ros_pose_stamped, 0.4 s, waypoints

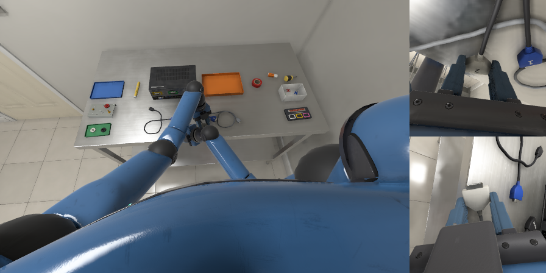R 458 19 886, 45 52 -73, 78 18 60, 38. L 496 -104 882, -30 -11 -95, 31 -95 1, 38. Camera 90 -14 1629, 41 -10 -91, -23 -97 0
right_pose: {position: {x: 0.4577, y: 0.0188, z: 0.8863}, orientation: {x: 0.525, y: 0.767, z: 0.368, w: 0.039}}
right_gripper: {position: 0.0379}
left_pose: {position: {x: 0.4956, y: -0.1041, z: 0.8821}, orientation: {x: 0.975, y: 0.154, z: -0.156, w: 0.029}}
left_gripper: {position: 0.0379}

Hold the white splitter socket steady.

right_pose: {position: {x: 0.4501, y: -0.0199, z: 0.8844}, orientation: {x: 0.647, y: 0.697, z: 0.304, w: 0.052}}
right_gripper: {position: 0.0000}
left_pose: {position: {x: 0.4978, y: -0.1093, z: 0.8974}, orientation: {x: 0.971, y: 0.174, z: -0.159, w: 0.031}}
left_gripper: {position: 0.0283}
